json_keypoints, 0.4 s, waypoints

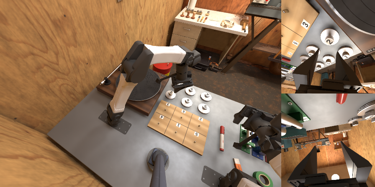R 360 -292 927, 89 6 -45, -7 100 -1, 75. L 402 77 896, 11 -24 -96, 86 51 -3, 53. Camera -96 36 1456, 52 29 -81, 49 -87 0
{"right": {"points": [252.5, -299.8, 980.8, 363.0, -339.7, 927.4, 356.0, -245.0, 926.6]}, "left": {"points": [388.5, 105.0, 1011.8, 433.2, 95.3, 895.0, 370.7, 57.7, 897.0]}}

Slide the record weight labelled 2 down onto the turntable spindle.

{"left": {"points": [386.9, 105.7, 991.7, 431.5, 96.4, 875.3, 371.5, 60.4, 876.2]}}
